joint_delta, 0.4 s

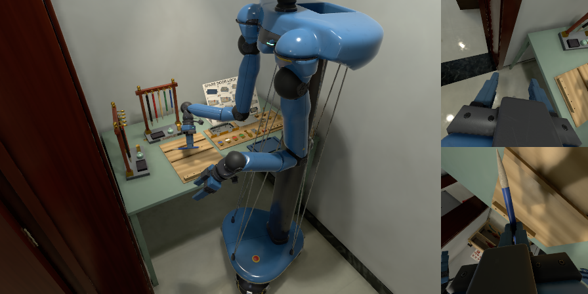R joints 31 -1 93 35 -107 4, 392 -260 919, 6 60 -79, -47 -68 -55, 10. L joints 16 -21 135 24 -79 -24, 420 222 1063, 62 -23 -75, -23 -97 11, 62. Torso joints 822. Base. Camera 490 962 1851, -17 -77 -61, -97 23 -1

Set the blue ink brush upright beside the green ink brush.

R557538441623506586490 L500500500500500500499 B500500500
